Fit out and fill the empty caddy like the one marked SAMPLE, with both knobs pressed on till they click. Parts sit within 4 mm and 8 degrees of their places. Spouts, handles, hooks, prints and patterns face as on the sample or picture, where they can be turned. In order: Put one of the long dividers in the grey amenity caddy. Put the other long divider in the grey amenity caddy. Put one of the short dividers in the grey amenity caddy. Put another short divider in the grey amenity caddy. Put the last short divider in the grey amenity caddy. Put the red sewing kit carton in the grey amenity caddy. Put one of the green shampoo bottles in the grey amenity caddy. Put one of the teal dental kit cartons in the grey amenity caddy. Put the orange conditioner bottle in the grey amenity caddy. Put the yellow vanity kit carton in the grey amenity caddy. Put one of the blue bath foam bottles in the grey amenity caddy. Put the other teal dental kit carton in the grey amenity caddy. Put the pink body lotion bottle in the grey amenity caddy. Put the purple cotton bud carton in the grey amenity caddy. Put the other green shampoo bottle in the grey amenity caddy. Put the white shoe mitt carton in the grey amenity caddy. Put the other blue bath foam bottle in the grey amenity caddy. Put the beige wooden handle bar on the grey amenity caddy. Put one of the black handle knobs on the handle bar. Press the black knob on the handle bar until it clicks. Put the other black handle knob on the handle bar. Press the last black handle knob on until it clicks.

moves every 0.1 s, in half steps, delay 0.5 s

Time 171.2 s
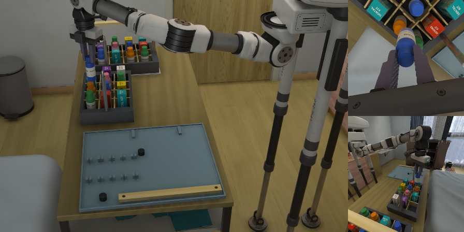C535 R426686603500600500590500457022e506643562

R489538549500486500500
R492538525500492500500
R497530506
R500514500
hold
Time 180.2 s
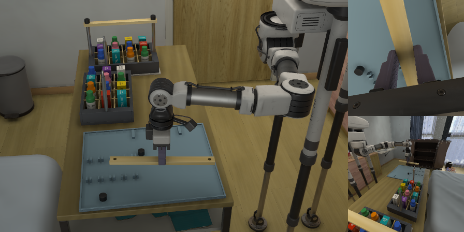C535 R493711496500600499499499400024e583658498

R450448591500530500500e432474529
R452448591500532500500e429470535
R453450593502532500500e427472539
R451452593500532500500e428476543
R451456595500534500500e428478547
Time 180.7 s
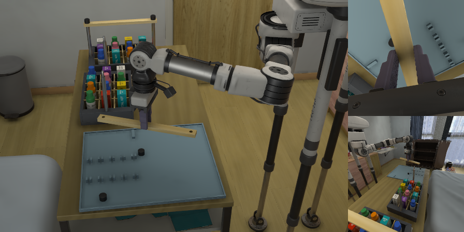C535 R480695519500600499472499404024e568650502

R453464599500534500500e427480553
R455470601500536500500e431484555
R456476603500536502500e431490559
R456482605500538502500e432492565
R458488606500538500500e434494571
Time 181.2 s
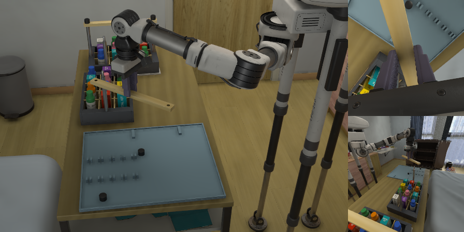C535 R467682542500600500446500416024e549643511

R458490608500538500500e437496574
R458494608500538500500e441498578
R458498608500540502500e442500584
R458500606500538502500e448502587
R462504604500538500500e452506591
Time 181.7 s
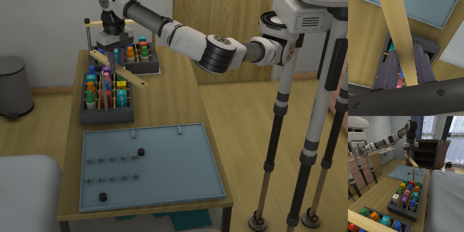C535 R455674569500600499422500438024e530639526

R467512592500532500500e462508582
R473522573500526502500e472512563
R484532542502516502500e483518530
R494536517e491516507
R498524502
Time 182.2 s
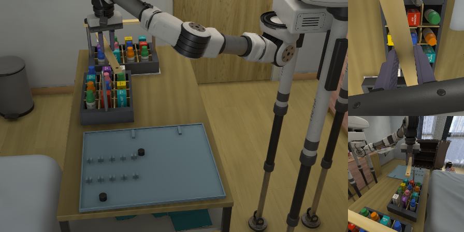C535 R443673597500600499405500469024e514639547

R500508500500500500500
hold
R500498500
hold
R500502500
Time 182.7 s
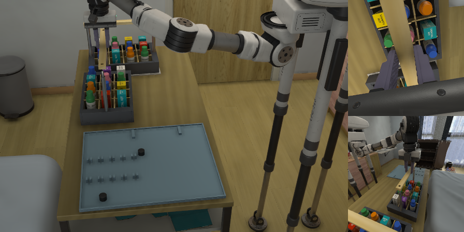C535 R437679612500600499401500488024e507642560

R500506500
R500510500
R500512500500500498500
R500516500
R500522500
R500524500
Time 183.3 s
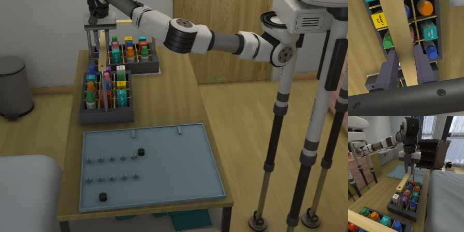C535 R437680612500600499401500488024e507643560

R500524500
R500516500
hold
R500500500
hold
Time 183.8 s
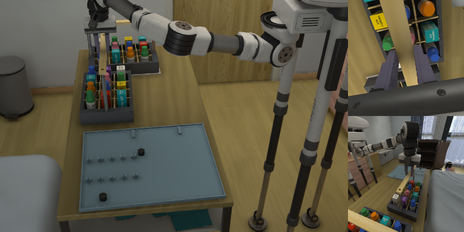C535 R437684612501600499401501488024e507645560

R500500500500500500510
hold
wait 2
R500498500
R500480500
R501462494
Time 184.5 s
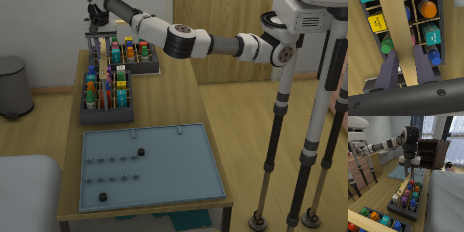C535 R437688612501600499401501488024e506647559

R503458472
R505468445e519480466
R508480417500498500500e527484443
R510490397500496500500e532494431
R511500386e535502426
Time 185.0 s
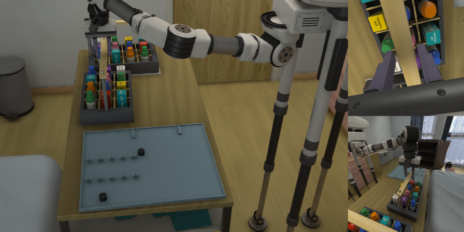C535 R437686612501600499401501488034e507646559

R511506386500498500500e536506430
R511512388500496500500e540508432
R511516388e540512436
R511524388500496500500e537516442
R509528389500496500500e539516446
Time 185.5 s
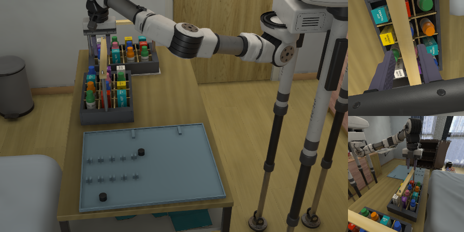C535 R439679596500600499401500487034e512642549

R510532391500496500500e536516452
R510534393500496500500e534520457
R510538393498496500500e532522461
R510540393498496500500e531520465
R508540393500496500500e529520469
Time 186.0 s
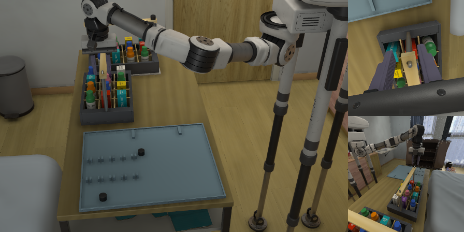C535 R443682567500600500401500484034e522645532

R508540393500496500500e526522473
R508540395500496500500e522522478
R508542395500496500500e518522482
R506542395500496500500e515520489
R506544395498496500500e509524491
